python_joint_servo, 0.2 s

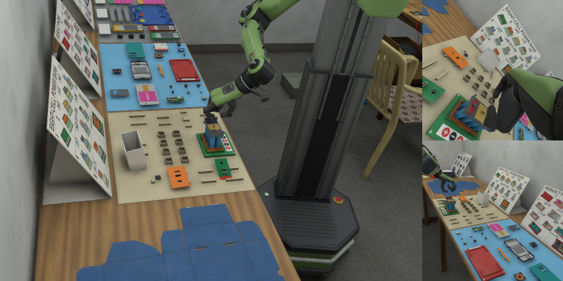R joints -15 43 100 -90 80, 312 -509 130, -22 -12 -97, 26 -96 5, 9, tips 18 30 107, 18 64 108, 6 43 74, -10 40 66. Torso joints 883. Base. Camera 1535 -596 922, -81 5 -59, -1 99 10
arm.servo_j([-0.255, 0.750, 1.738, -1.573, 1.393])
arm.gripper.move(0.009)
arm.move_thumb(0.018, 0.030, 0.107)
arm.move_index(0.018, 0.064, 0.108)
arm.move_middle(0.006, 0.043, 0.074)
arm.move_ring(-0.010, 0.040, 0.066)
torso.move(0.883)
base.move(0.000, 0.000, 0.000)

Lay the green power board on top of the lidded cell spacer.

arm.servo_j([-0.154, 0.730, 1.758, -1.625, 1.359])
arm.move_index(0.018, 0.065, 0.108)
